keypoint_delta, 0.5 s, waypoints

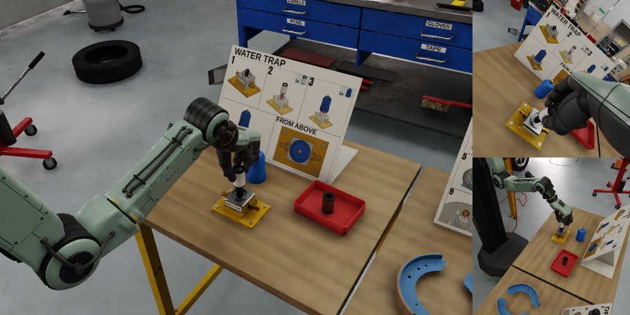R -44 691 812, 0 100 0, 50 0 86, 21, tips 20 35 148, 30 73 149, 8 77 150, -13 52 67. Camera 824, -4 62 78, 100 7 0

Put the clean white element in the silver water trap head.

R499508500508499512493499486t498510497i500497499m500492497r500500500
